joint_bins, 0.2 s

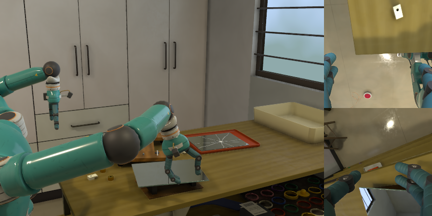R joints 134 58 -89 86 89 -84 -106, 647 -154 117, 34 -12 -93, -89 28 -36, 54, tips 0 -36 145, 12 35 146, -12 35 146. L joints 127 137 -70 127 -61 109 -67, 270 450 170, -1 0 -100, 0 -100 0, 126, tips 0 75 145, 12 -74 147, -12 -74 147. Torso joints 342. Base. Camera 186 -1162 640, 33 91 -26, 94 -35 0

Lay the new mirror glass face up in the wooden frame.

124 142 129 158 106 148 137 65 128 137 128 128 120 128 128 119 128 128 128 128 128 128 128 128 255 128 128 128 128 128 128 128 128 128 128 128 128 128
